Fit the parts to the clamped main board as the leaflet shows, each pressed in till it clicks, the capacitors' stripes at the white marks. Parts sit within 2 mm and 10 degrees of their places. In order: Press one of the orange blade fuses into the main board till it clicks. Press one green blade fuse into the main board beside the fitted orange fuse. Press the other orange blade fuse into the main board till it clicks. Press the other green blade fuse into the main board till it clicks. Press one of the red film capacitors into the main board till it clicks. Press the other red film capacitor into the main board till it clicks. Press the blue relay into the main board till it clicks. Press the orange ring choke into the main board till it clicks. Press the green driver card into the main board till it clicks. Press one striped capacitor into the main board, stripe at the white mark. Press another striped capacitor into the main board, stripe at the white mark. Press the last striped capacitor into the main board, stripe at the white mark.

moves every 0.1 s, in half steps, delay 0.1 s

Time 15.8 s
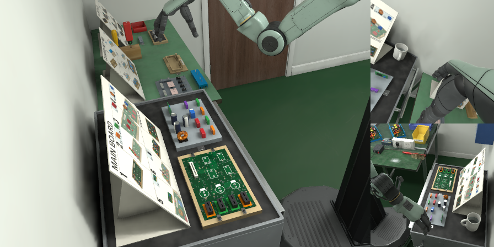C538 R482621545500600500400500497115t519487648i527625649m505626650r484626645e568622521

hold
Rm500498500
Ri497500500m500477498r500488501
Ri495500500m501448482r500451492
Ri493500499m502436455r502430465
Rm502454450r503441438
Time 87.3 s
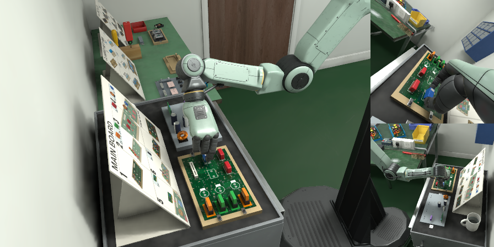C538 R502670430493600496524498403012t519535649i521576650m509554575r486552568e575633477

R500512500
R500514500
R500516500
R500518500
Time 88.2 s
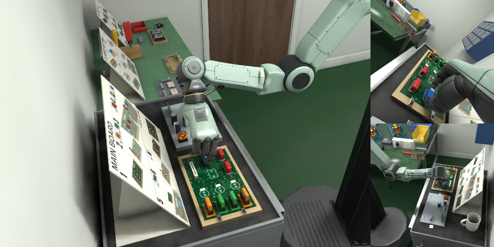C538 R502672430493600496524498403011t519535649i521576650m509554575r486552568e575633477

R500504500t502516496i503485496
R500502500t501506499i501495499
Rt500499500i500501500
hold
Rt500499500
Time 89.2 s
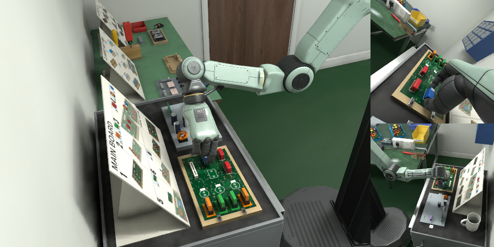C538 R502672430493600497524498403018t519530649i520581650m509554575r486552568e575633477

Rt500501500m500498508r500497507
R500498500m499499510r500497508
R500494500m500498505r500499506
R500484500m500499504r500500505
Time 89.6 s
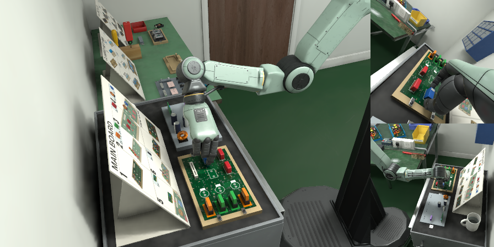C538 R502672430493600497524498403017t519530649i520582650m508552583r486549574e575633477

R500472500m500500503r500500503
R500462500m499502504
R500456500m499501502
R500454500m500501502
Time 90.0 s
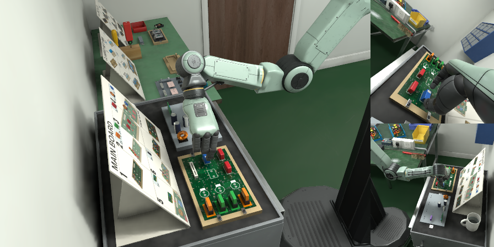C538 R502665430493600497524498403017t519531649i520582650m508552588r486549579e574632476

R500458500
R500474500
R500490500
hold
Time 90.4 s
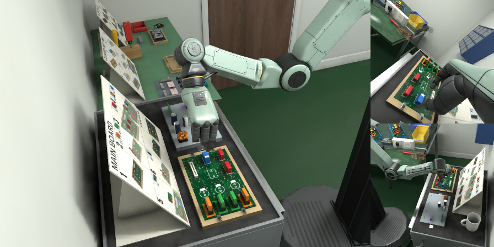C538 R502657430493600497524498403017t519531649i520582650m508552589r486549579e572631476

hold
hold
Rt500499500i500502500m500500501
Rt500490502i500512502m499500512
Rt500474502i504527502m498517540
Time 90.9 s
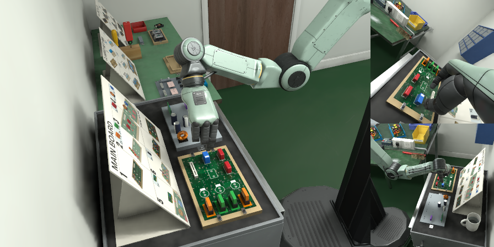C538 R502657430493600497524498403021t519528649i520586651m508552593r486549579e572631476

Rt500464500i508535500m498549555
Rt501470498m499562544
Rt500480497i507516497m502549518
Rm502527502
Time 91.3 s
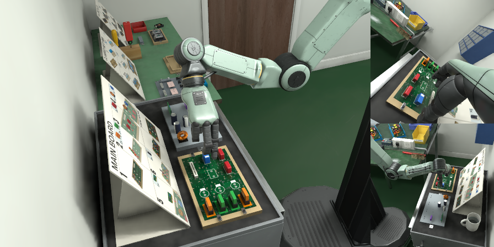C538 R502657430493600497524498403106t520491649i528620651m506611650r486549579e572631476

Rm502514500
Rm501508500
R495500506500506498500t500503501i500495501m500493500
R489500515500514496500t500506501i500491501m500489500
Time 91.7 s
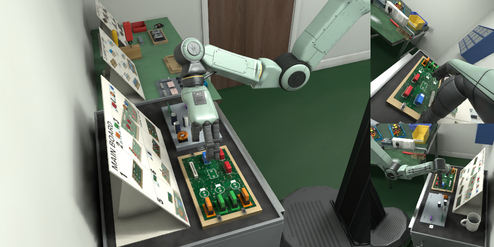C538 R501657430494600497522498403115t519488648i531623650m508623650r486549579e572631476

R486498519501522494500t500509501i500489500m500489500
R486498519499530494500t500510501i500490500m500492500
R486500517499534494500t500511500i500490500m500491500
R489500515499536494500t500511500i500490500m500490500
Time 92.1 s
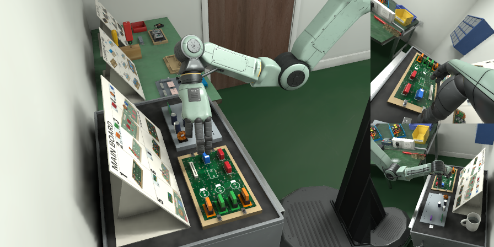C538 R498657434498600497501497400090t520500649i530609650m508609650r486549579e573632479

R491498513497536494500t500510500i500490500m500489500
R491498513497536494500t500509500i500490500m500489500
R491500513497536492500t500510500i500489500m500489500
R491498513497534494500t500509500i500489500m500489500
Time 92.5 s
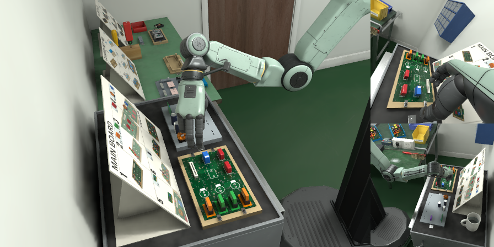C538 R496657437503600495473496404064t520513649i530596650m508595650r486549579e577634481

R491498511496534496500t500509500i500489500m500489500
R493500511497534494500t500509500i500489500m500489500
R493500511495536493500t500510500i500489500m500489500
R493500511494536495500t500511500i500494500m500494500
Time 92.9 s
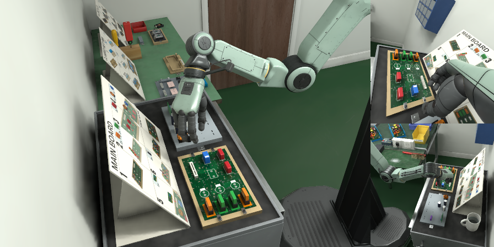C538 R495656440506599490447494415038t520524649i530581650m508581650r486549579e581637482

R495500512494534495500t500511500i500494500m500495500
R493498511494534495500t500501499i500498499m500498499
R493500509494536497500t500505499i500494499m500495499r500500499
R495500510494536497500t500502500i500499500m500499500r500500501
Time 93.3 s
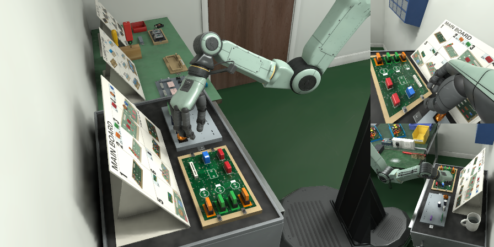C538 R493656442505598483426493433025t520532648i530576650m508575649r486549579e586640483

R497502512494534497500t500504500
R495500512494534497500t500501500i501500500m500501500r500500501
R495500510492536497500t500508498i500496499m500496499r500500498
R495500510492536499500t500501500i501500500m500501500r500499500
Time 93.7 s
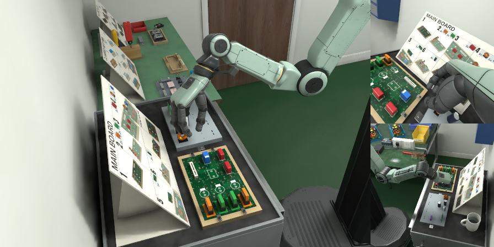C538 R492656444503597477410492456019t520536648i531574650m508574649r486549579e592642483

R495500510494534499500t500502500i499500500m500499500r500499500
R495500508494534499500t500498501i500502501m500502501r500500501
R497502508492536499500i500501500
R497500510492536501500m500501500
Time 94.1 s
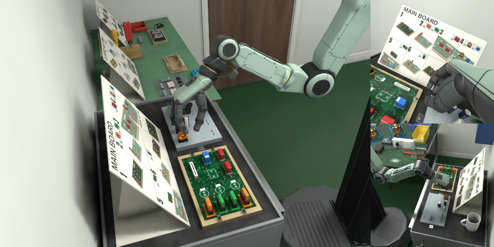C538 R491656446496596471402491483018t520537649i531575650m508575650r486548580e597645483

R495500510494534501500
R497502508494534501500
R497502508494536503500
R497502508494536503500
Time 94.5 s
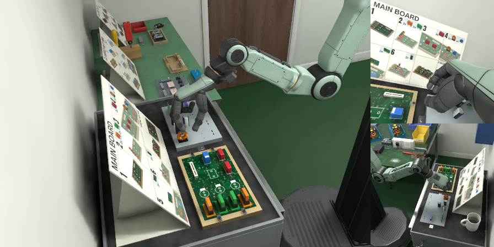C538 R489656448488594468401490507019t520537649i531575650m508575650r486548580e601646482

R497500508494536503500
R497502508494536503500
R497502506494534503500
R497502506494534503500
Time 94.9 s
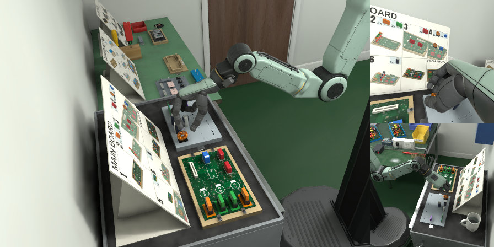C538 R488656450475592468408488538019t520537649i531575650m508575650r486548580e606647481

R497502508494536503500
R497504506495536506500
R497504506495534506500
R497504506495534506500
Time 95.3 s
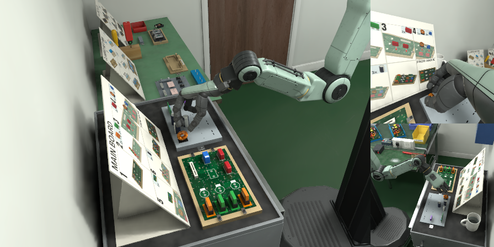C538 R487657451464589472422488562019t520537649i531575650m508575650r486548580e607647479

R496502504495536506500
R496504504495536506500
R498504504497536506500
R498504504497536506500
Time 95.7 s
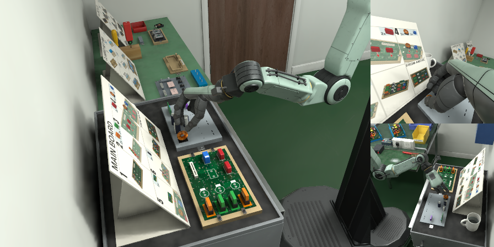C538 R486658453454586479440487579019t520537649i531575650m508575650r486548580e606647476

R498506504497534506500
R495506506497534506500
R496508504499536506500
R496512504499536506500
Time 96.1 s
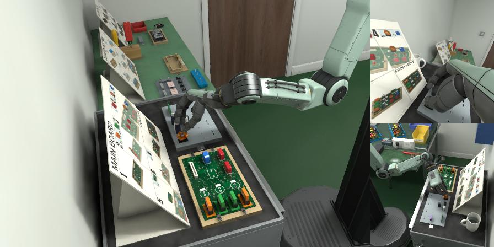C538 R485659454445583494468486594019t520537649i531575650m508575650r486548580e601645471

R498514502499528506500
R498516502500518504500
R500514500500510502500
R500508500500504500500
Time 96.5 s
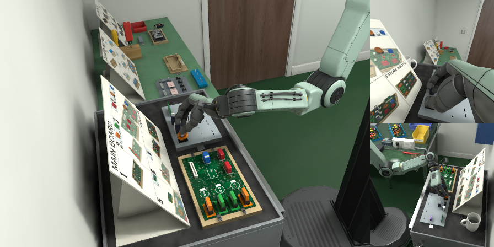C538 R484662455441581502484486598019t520537649i531575650m508575650r486548580e598643467

hold
hold
hold
R500518502
R500534502
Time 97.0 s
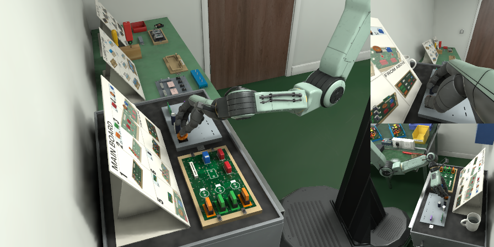C538 R484663455441581502484486598019t520537649i531575650m508575650r486548580e598643468

R502534500500502500500
R502526500
R500516500
hold
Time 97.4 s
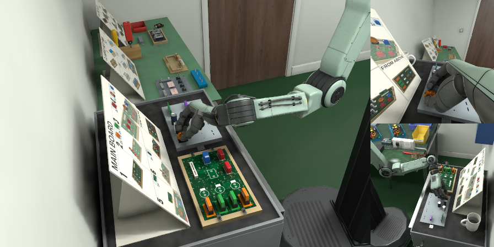C538 R484670455442581503485486598019t520537649i531575650m508575650r486548580e599643468

hold
Rt500502500i500499500m500498500
Rt500505500i500496500m500495500
Rt500505500
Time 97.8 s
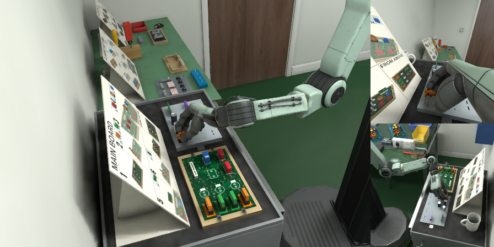C538 R484670455442581503485486598016t520539649i531574650m508573650r486548580e599643468

Rt500505500i500496500m500495500
Rt499500500m500499500
Rt500508497i499497499m500496498r500500499
Rt502517494i498493497m499493496r500500496
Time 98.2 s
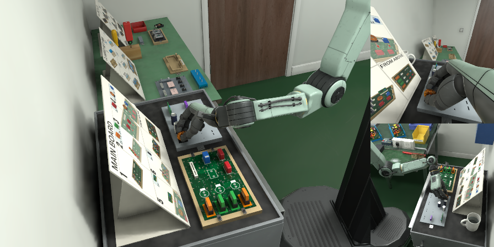C538 R484670455442581503485486598011t519541649i531571650m508570650r486548580e599643468

Rt503523491i498490496m499490495
R500496498t503521492r500500496
R502484498500498500500t503520493r500500497
R502472496500496500500m500490495r500500497
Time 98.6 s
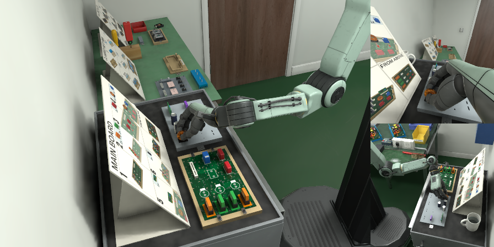C538 R484669455442581503484485598008t519544648i531571649m508570649r487548575e599643468

R507466489500484500500r500501497
R512466479500472500500
R516472477500468500500m499490496r500501497
R516480475500466500500
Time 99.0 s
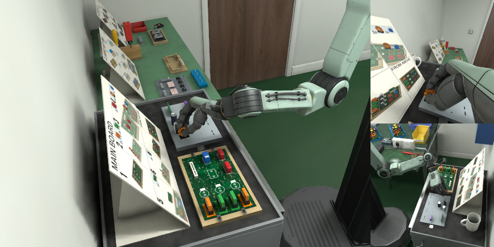C538 R487662451442581492467486593008t520543648i531571649m509570649r486549571e604645471

R516486475500464500500r500501497
R514490475498464502500
R514492475498466502500
R516492475500466500500r500501499
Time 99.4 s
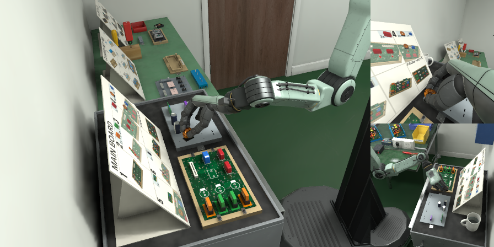C538 R490659444446581477443486581008t520543648i531571649m509569649r486550568e611648476

R516494473500464500500
R514496473498464500500
R512496475498466500500
R514498475500466500500
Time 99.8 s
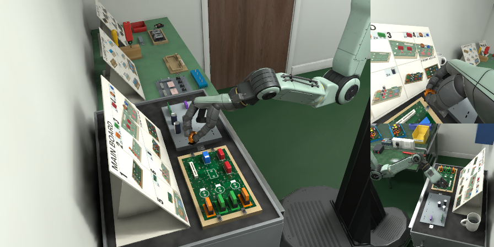C538 R493658439454581465426486565008t520543648i531571649m509569649r486551568e615649479

R514500475500464502500
R514500473498464502500
R512502473498466500500
R512502473498466500500
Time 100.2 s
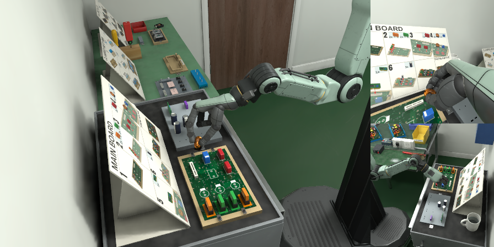C538 R497658431466581453410486540008t520543648i531571649m508569649r486551568e619650482

R512504475500466500500
R512504473500464500500
R512506473498464500500
R512508473498466500500
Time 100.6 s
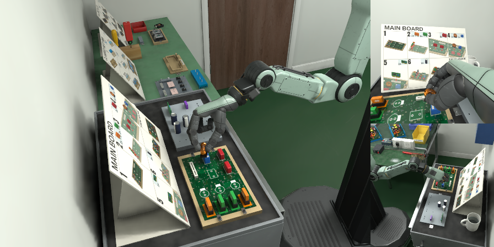C538 R501659425480581445402486514008t520543648i531571649m508569649r486551568e618650483

R512512473500466498500
R512516473500466498500
R510524475498468500500
R510530477498472500500
